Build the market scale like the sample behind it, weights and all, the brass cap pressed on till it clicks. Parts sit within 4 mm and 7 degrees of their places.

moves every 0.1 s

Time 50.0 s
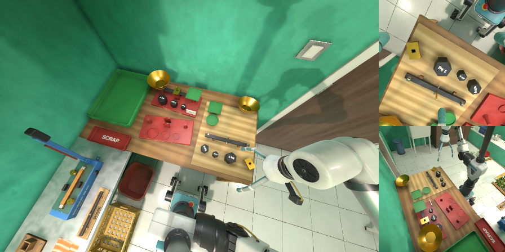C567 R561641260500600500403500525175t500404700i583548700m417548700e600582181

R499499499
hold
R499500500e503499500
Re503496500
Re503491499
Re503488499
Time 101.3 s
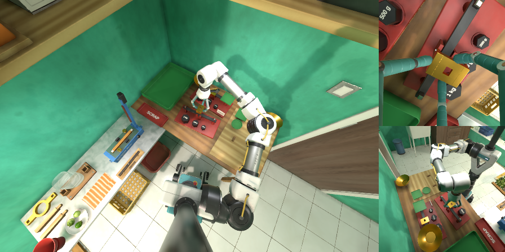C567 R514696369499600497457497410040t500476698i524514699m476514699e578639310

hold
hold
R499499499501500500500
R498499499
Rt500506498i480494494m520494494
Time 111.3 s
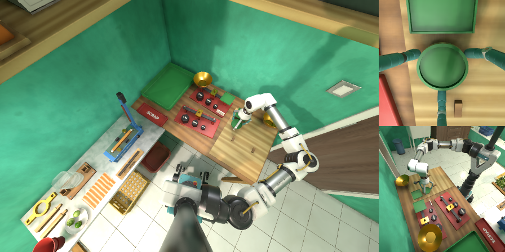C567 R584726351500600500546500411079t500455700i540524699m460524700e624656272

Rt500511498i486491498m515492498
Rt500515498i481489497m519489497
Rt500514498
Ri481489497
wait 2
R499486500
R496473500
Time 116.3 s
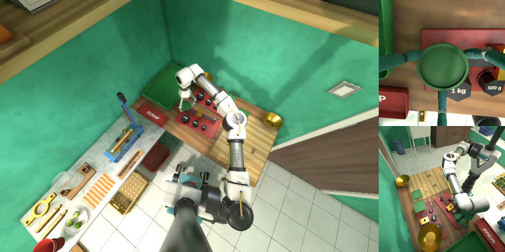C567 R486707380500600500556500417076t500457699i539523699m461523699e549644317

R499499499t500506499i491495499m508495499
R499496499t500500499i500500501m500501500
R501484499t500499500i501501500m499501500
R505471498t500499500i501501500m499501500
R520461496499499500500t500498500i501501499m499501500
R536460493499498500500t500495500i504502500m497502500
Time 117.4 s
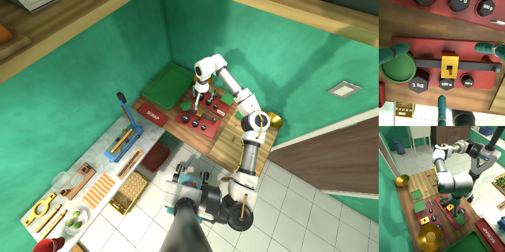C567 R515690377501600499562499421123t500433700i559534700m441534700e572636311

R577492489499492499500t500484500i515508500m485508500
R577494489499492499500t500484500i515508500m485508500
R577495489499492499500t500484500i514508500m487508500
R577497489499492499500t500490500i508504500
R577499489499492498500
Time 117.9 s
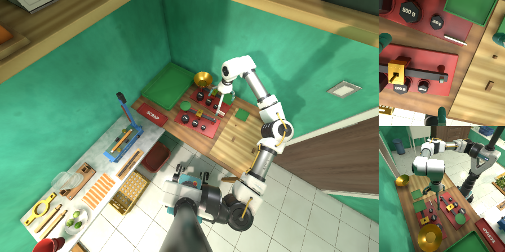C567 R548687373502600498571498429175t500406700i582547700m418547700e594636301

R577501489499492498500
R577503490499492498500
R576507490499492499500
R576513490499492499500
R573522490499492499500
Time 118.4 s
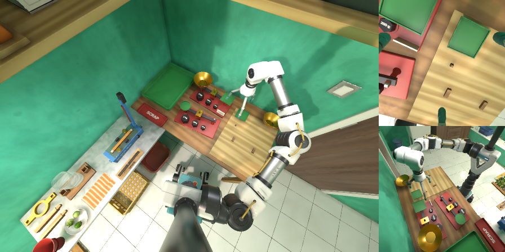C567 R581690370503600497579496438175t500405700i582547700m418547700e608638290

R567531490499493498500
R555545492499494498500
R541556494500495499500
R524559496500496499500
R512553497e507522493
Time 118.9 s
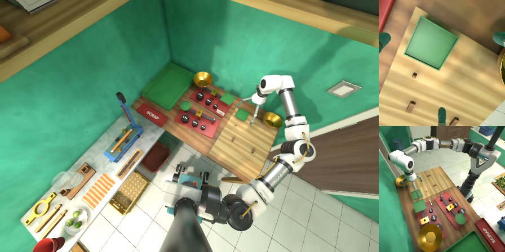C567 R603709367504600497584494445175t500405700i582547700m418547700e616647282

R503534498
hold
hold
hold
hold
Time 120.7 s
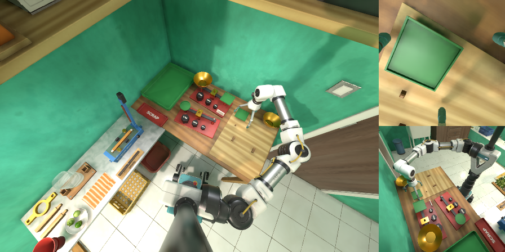C567 R604726368505600497584494446175t500406699i581546700m419547700e617654282

Rt500505500i486493504m513492504
Rt500507501i486492504m513492504
Rt500507501i486492503m514492503
Rt500507501i486492503m514492503
Rt500506500i486492502m514492502
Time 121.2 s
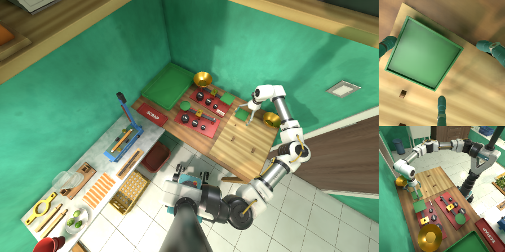C567 R604726368505600497584494446132t500417700i558533705m441534705e617654282

Rt500506500i486492501m514492501
Rt500507500i486492501m514492501
Rt500509501i486492500m514492500
Rt500511502i486492500m514492500
Rt500514502i486492499m514492499
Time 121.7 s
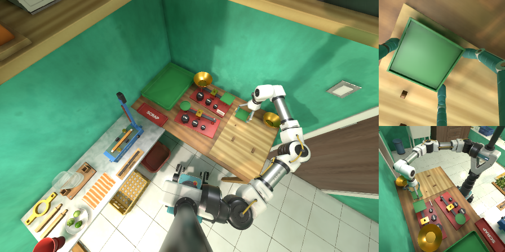C567 R604726368505600497584494446097t500421700i537522706m462522706e617654282

Ri487492499m513492499
Ri487491498m513491498
Ri489489498m512490498
Ri490487498m511488498
Ri491484497m509485497
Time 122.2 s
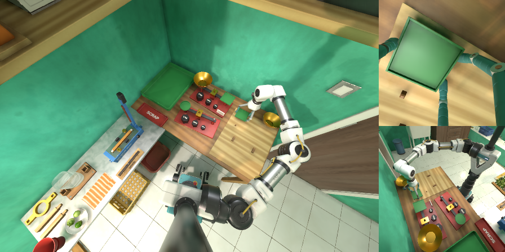C567 R605726368505600497584494446081t500420700i525517706m475517705e618654282

Ri493485497m507484497
Rt500516502i495486498m505486498
hold
R498492499
R498482499
R494469498
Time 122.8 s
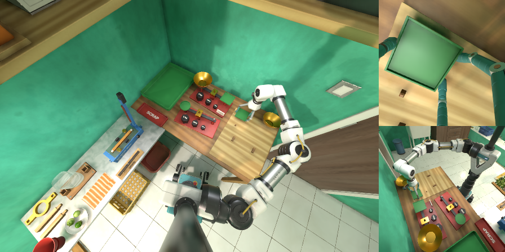C567 R605724368505600496584494446081t500419699i525515705m475516705e617653282

R485457496
R472451492
R459451489500499501500
R449455485500498501500
R443461483500496501500
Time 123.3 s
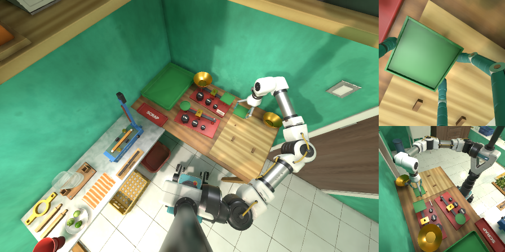C567 R593707365505600497585494447081t500419699i525515705m475515705e616646282

R440466482500496500500
R438472482500496500500
R437476482500496500500
R435481481500496501500e488491512
R435487481500495501500e486484512
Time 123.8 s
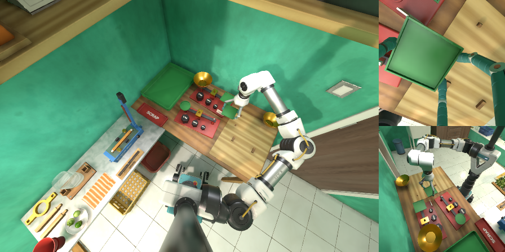C567 R568695357506600498588494452081t500419699i525515705m475515705e612641286

R436496482500496501500e485486513
R445505484500497501500e487493512
R459516487500498501500e491503510
R475519492
R488514495
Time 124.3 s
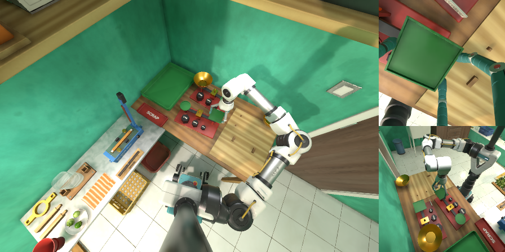C567 R548698351505600498590494456081t500419699i525515705m475515705e607638291

hold
hold
hold
R498500500
R497503500500499501500
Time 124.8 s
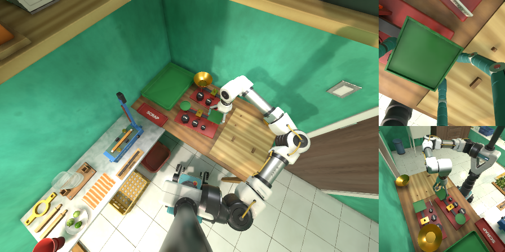C567 R547701350505600498590495456081t500419699i525515705m475515705e607639291

R497507500
R498510499
R499511499500500500500
R499511499
R499509500
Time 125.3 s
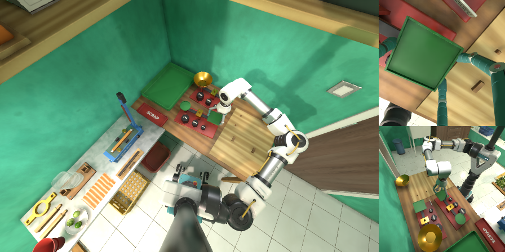C567 R546705350504600498590495457081t500419699i525515705m475515705e608641291

R499508500
hold
hold
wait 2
Rt500509501i497494499m503494499
Rt500499500i500500501m500500501
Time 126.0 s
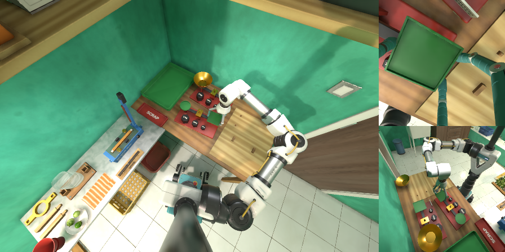C567 R547708351504600498590495457081t500418699i525516706m475516705e608642292

R499497499i501500500m499500500
R499494499t500499500i502500499m498500499
R499482500t500499500i502500499m498500499
R502469500t500498500i503501499m497501499
R514458500t500492501i505502497m495502497
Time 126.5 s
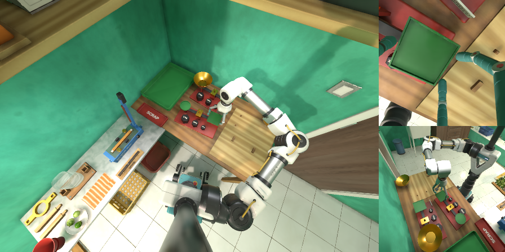C567 R547701351504600498590495457089t500414699i528517705m472517705e608640291

R529454499t500488500i509505495m490505495
R549461499t500491500i515508496m485508496
R564471499500501500500i521511497m479511497
R573484499500502500500i524513499m476513499
R577494500500503500500i527515499m473515499e526503467
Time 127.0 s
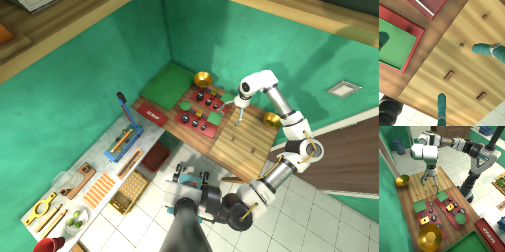C567 R567689351504600498590496456133t500403699i553530700m447530700e615636282

R578502500501503500500i525515500m475515500e524506469
R578507500501503500500e522507469
R577511499501503501500i507504500
R577514499501503501500i501500500m499500500
R576517499501503501500t500501500
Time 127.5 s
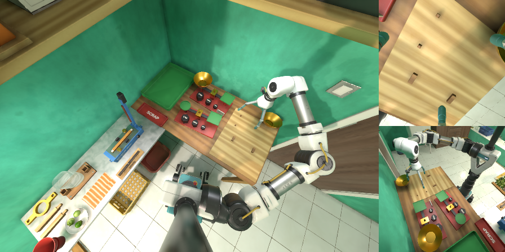C567 R603693353501600499587498452171t500403699i578545700m422545700e624639270

R575520500501504500500
R574522500501504500500
R573524500501504500500
R572527499501503500500
R569530499
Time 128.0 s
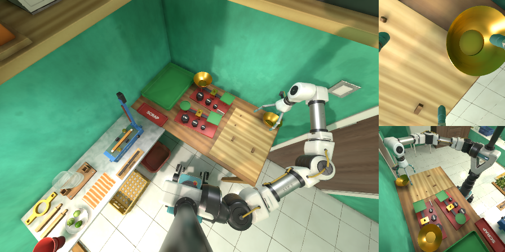C567 R635704354500600499585500447170t500404699i578545700m422545700e627644266

R559532499501502499500
R545530499
R526521499
hold
hold
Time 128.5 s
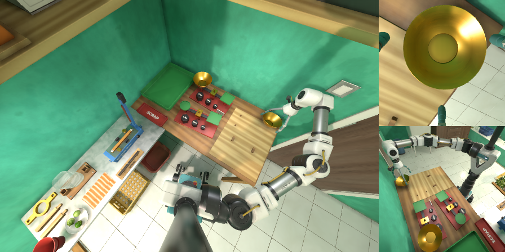C567 R649714354500600500584500446170t500404699i578545700m422545700e626649267

hold
hold
R499498499
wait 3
Rt500501500
Rt500502500
Rt500504500
Rt500504500
R500496504t500504500
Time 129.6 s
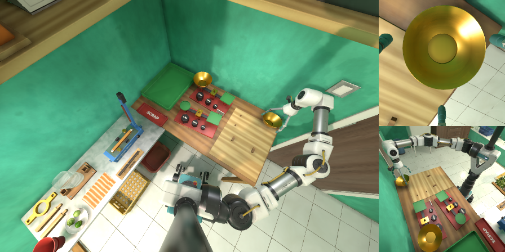C567 R650714354500600500584500446167t500409699i578545700m422545700e627649267

R502493508
R503496511
R502501509
R501504505
hold
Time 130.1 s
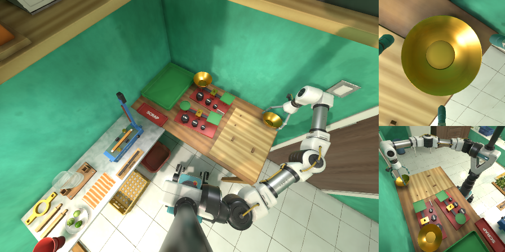C567 R651714358500600500584500446166t500411699i578545700m422545700e624648272

hold
hold
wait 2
R498504498t500505500i496498500m504498500
R497510498500500501500
R497515498t500505500i496498500m504498500
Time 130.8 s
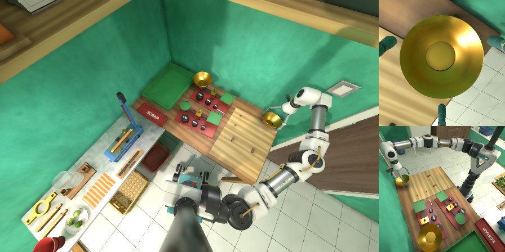C567 R651716358500600500584500446157t500416699i574542700m426543700e624649272

R498516499t500505500i497498500m504498500
R499511499t500505500i497498500
Rt500505500i497498500m503498500
Rt500505500i497498500m503498500
Rt500501500i497498500m503498500
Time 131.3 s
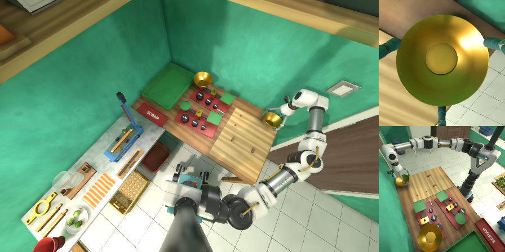C567 R651720358499600500584500446144t500423699i568539700m432539700e624651272

Ri497498499m504498499
Rt500499500i497498500m504498500
Ri496498500m504498500
Ri495498500m505497500
Ri496498500
Ri496498500m504497500
Ri496497500m505497500
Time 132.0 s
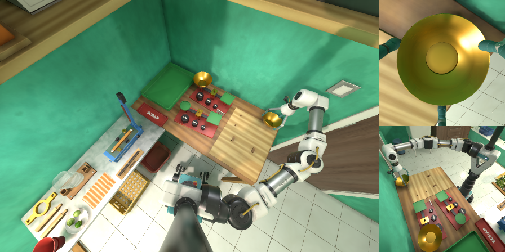C567 R651720358499600500584500446132t500422699i561535700m440534699e624652272

Ri496497500m505497500
Ri496497500m505497500
Ri495498500m505497500
Ri495498500m501500500
Ri495498500m499501500
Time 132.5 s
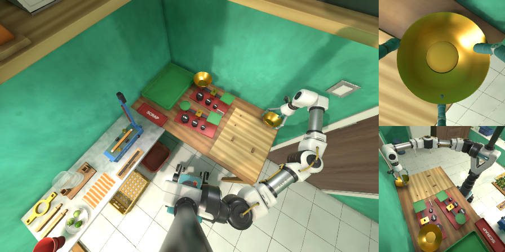C567 R651720358499600500584500446122t500422699i553531699m446531699e624652272

Ri496497500
Ri496497500
Ri496497500
Ri495498500
Ri495498500
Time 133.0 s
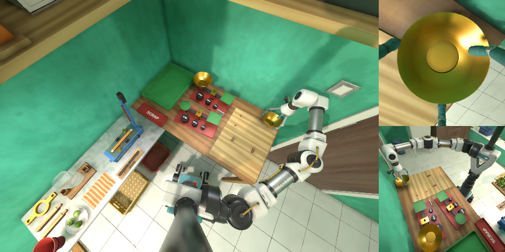C567 R651720358499600500584500446117t500422699i546527699m445532699e624651272

Ri496497500
Ri496497500
Ri496497500
Ri496498500
Ri496498500
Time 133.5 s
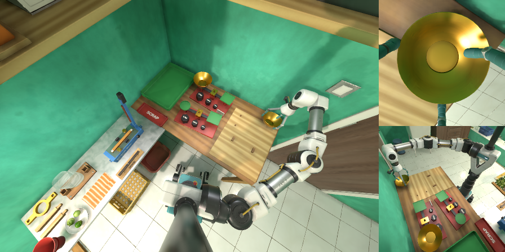C567 R651720358499600500584500446113t500422699i540523699m445532699e624651272

Ri496498500
Ri496498500
Ri496498500
Ri496498500
Ri496497500
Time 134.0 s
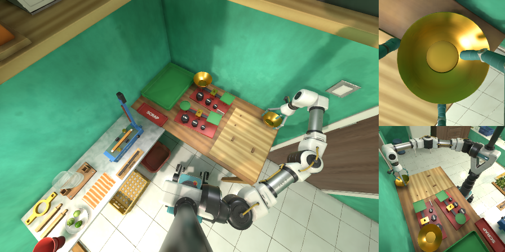C567 R651720358499600500584500446108t500422699i534520699m445532699e624651272

Ri496497500
Ri496497500
Ri495498500
Ri495498500
Ri495498500
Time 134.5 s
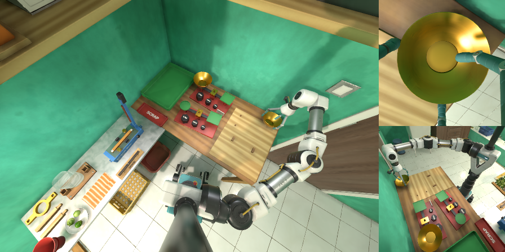C567 R651720358499600500584500446102t500422699i527516700m445532699e624651272

Ri496497500
Ri496497500
Ri496497500
Ri496498500
Ri496498500
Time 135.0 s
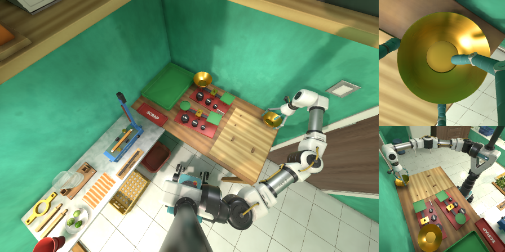C567 R651720358499600500584500446097t500422699i520511699m445532699e624651272

Ri496498500
Ri496498500
Ri496498500
Ri496498500
Ri496497500
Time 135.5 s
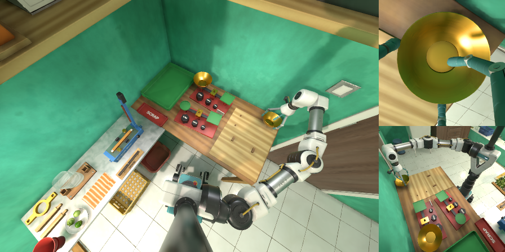C567 R651720358499600500584500446092t500422699i514508699m445532699e624651272

Ri496497500
Ri496498500
Ri496498500
Ri496498500
Ri496498500
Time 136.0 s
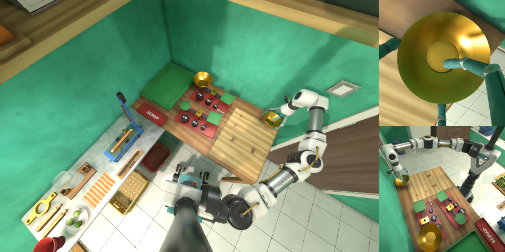C567 R651720358499600500584500446088t500422699i508504699m445532699e624651272

Ri496498500
Ri496498500
Rt500503500i498499499m504498500
Rt500509501i493496496m511494500
Rt500510500i504502501m506496500
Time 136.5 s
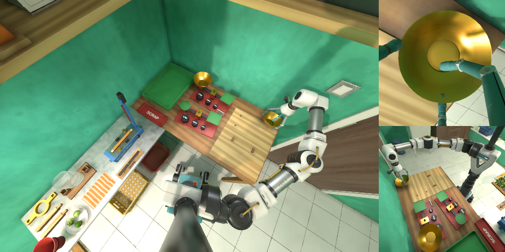C567 R651720358499600500584500446074t500427700i501500697m450529699e624651272

Rt500517500i551529502m499500501
R498498499t500509499i555532502m490505500
R498497499t500499500i546527498m486508500
R498496499t500486501i525514498m486508500
Rt500478500i518510499m486508499
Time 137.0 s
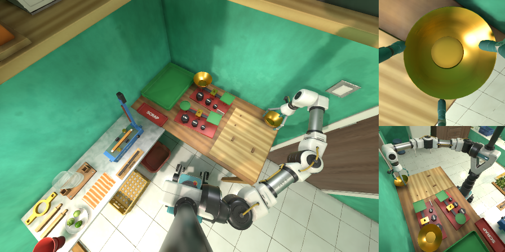C567 R651720358499600500584500446136t500427700i565538700m434538700e624651272

R499496499t500479500i515509500m486508500
R499497500t500484500i512507500m488507500
hold
Rt500498500
R499498499
R499498499
R499498500
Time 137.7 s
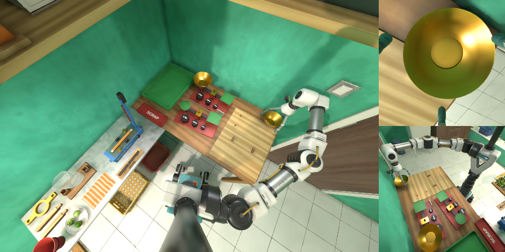C567 R651719358499600500584500446172t500408700i580546700m420546700e624651272

R499498500
hold
hold
R499498499
R499498500
hold
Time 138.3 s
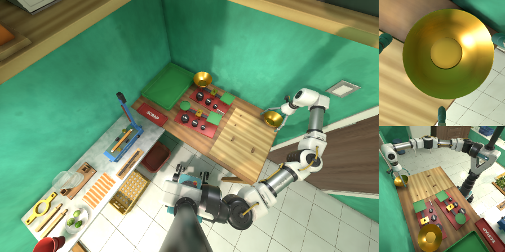C567 R651719358499600500584500446172t500408700i580546700m420546700e624651273

hold
hold
R499497500
hold
hold
hold
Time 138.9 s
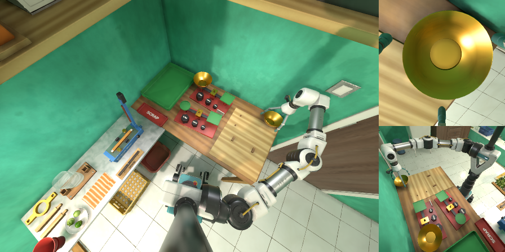C567 R652719359499600500584500446172t500408700i580546700m420546700e623651273

hold
R499498500
hold
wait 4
R501499496t500497500i502501500m498501500
R504500494
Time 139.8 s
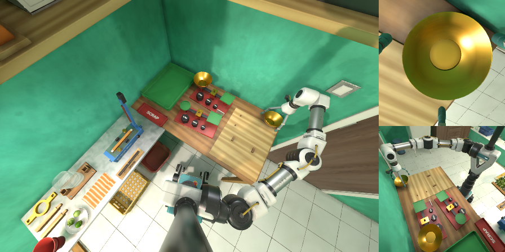C567 R652719359499600500584500446173t500407700i581547700m420546700e623651274

R505502494m498501500
R504505495
R501509497
R500512498
R499513499
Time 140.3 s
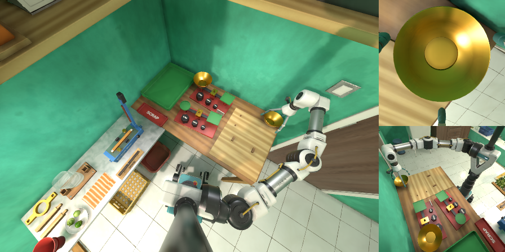C567 R654722358499600500584500446175t500405700i582547700m418547700e624652273

R498512499
R497509498
R496505497
R494500495
R490497493
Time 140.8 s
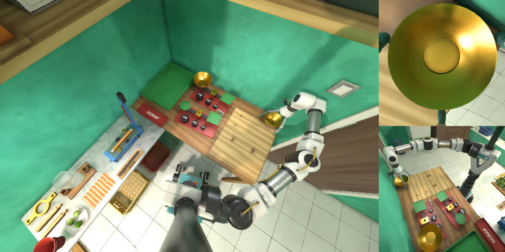C567 R653726357499600500584500446175t500405700i582547700m418547700e624654272

R487495492
R484493491
R483492490
R482491489e506496487
R482492489i497498501
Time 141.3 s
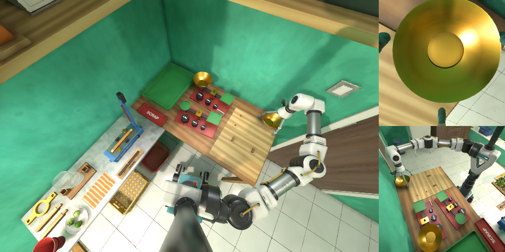C567 R648724354500600500584500446175t500405700i584549699m418547700e627653266

R482492489
R483493490i496497502
R485493491
R489494493i497497502
R493495496
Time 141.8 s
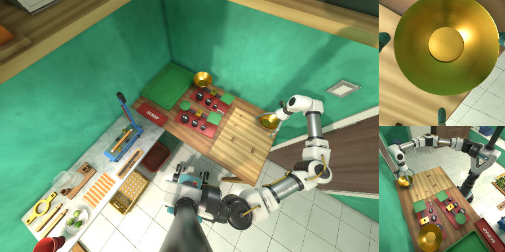C567 R642722350500600500584500446175t500405700i582548700m418547700e630652261

R499495499i497498501
R503494502
R506494503
R506494503i499499500
R504496502i501500500
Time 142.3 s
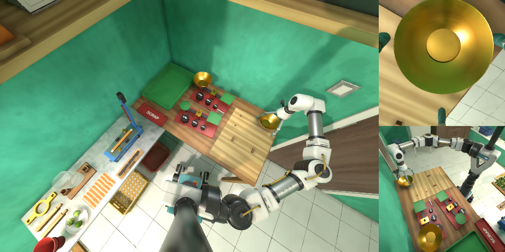C567 R643720351499600500584501446175t500405700i580546700m418547700e629651262

Ri502501499
hold
Ri501501499
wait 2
R498498504
R498499509
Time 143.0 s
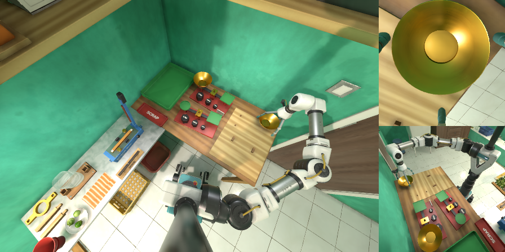C567 R644720352499600500584500446175t500405700i582547699m418547700e629651263

R498499514500499499500
R499499515
R499499510
hold
hold
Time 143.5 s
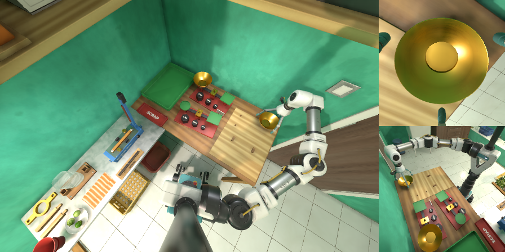C567 R644720357500600500585500447175t500405700i582547699m418547700e626651268

hold
R498498500t500502500i497498500m502499500
R498498500501501500500t500504500i495497500m504498500
Rt500504500i495497500m504498500
Rt500504500i495497500m504498500
Rt500504500i495497500m504498500
Rt500504500i495497500m504498500
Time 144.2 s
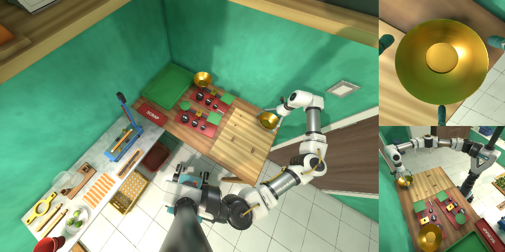C567 R644720357500600501584500446159t500412700i572542699m425543700e626651268

Rt500504500i496498500m503498500
Rt500504500i496498500m503498500
Rt500504500i496498500m503498500
Rt500504500i496497500m503498500
Rt500504499i495497500m503498499
Rt500504499i499500500m503498499
